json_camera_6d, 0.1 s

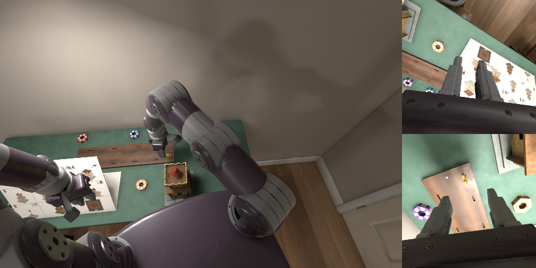R -180 74 929, 0 54 84, -5 84 -54, 58. L -365 206 617, -1 53 85, -90 36 -23, 24. Base. Camera 1753, 0 -54 -84
{"right": {"position": [-0.180, 0.074, 0.929], "rotation": [0.999, 0.041, -0.029, -0.050, 0.838, -0.544], "gripper": 0.058}, "left": {"position": [-0.365, 0.206, 0.617], "rotation": [0.429, 0.767, -0.477, -0.903, 0.359, -0.235], "gripper": 0.024}, "base": [0.000, 0.000, 0.000]}

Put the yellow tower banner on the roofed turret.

{"right": {"position": [-0.180, 0.089, 0.954], "rotation": [0.998, -0.048, 0.026, 0.055, 0.842, -0.537], "gripper": 0.058}, "left": {"position": [-0.365, 0.206, 0.617], "rotation": [0.429, 0.766, -0.478, -0.903, 0.360, -0.234], "gripper": 0.024}, "base": [0.000, 0.000, 0.000]}
